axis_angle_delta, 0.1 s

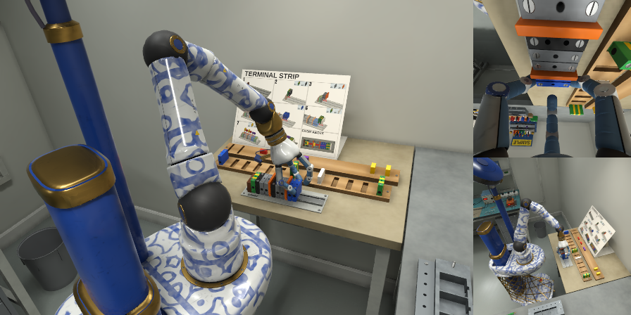R 423 27 61, 15 -42 -89, 98 -8 20, 43, tips 0 -35 147, 29 22 147, -15 9 142. Base. Camera -259 -495 675, 56 65 -51, 72 -68 -9

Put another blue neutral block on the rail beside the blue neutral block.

position: 0.0 0.0 0.0; gripper: 4.6; thumb: 0.0 -0.2 0.0; index: 0.2 0.0 0.0; middle: -0.2 0.1 0.0
base: 0.0 0.0 0.0
